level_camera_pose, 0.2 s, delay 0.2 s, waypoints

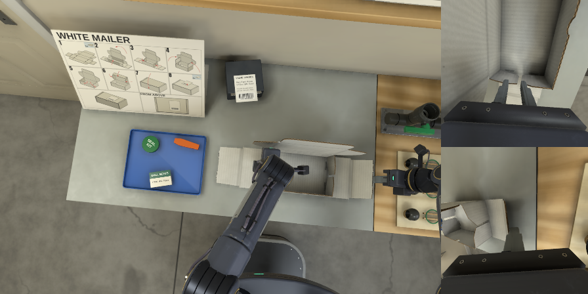R 485 1020 52, -46 89 5, 88 46 -9, 0. L 140 1002 95, 2 99 17, -11 17 -98, 26. Base. Camera 1078, 0 99 15, 100 0 0
R621755263454589505588546491000 L535750274502599517489517402026 B500500500

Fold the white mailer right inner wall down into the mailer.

R621755263450586505586551491000 L535753274501599515490515402028
